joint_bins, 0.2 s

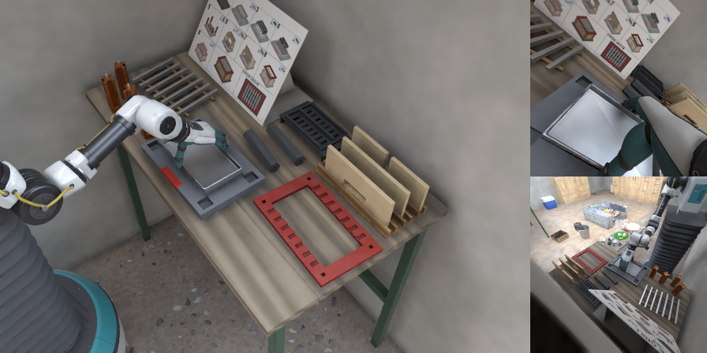R joints 20 10 83 3 -67 12, 556 -314 50, 0 2 -100, 98 -21 -1, 96, tips 15 -17 121, 21 112 121, 4 111 123, -12 111 120, -28 103 103. Torso joints 405. Base. Camera -78 -1058 1071, 51 41 -76, 64 -77 0

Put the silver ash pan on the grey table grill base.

128 128 126 128 130 128 255 128 128 128 128 128 128 128 128 128 128 128 128 128 128 128 128 128 128 128
